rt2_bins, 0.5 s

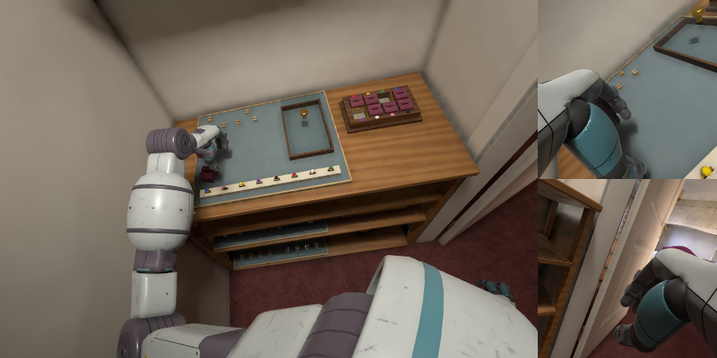R 428 -70 624, 56 13 -82, 83 -17 53, 30, tips 21 33 154, 30 83 155, 6 83 154. L 388 787 904, 4 1 -100, -93 -36 -4, 67, tips 22 -14 153, 30 -102 155, 6 -101 155. Base. Camera 61 249 1604, 38 40 -83, 51 -84 -18

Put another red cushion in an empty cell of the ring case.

0 128 128 128 128 128 128 191 128 128 128 128 128 128 128 128 128 94 159 109 128 127 125 112 128 128 128 128 128 128 128 128 128 128 128 128
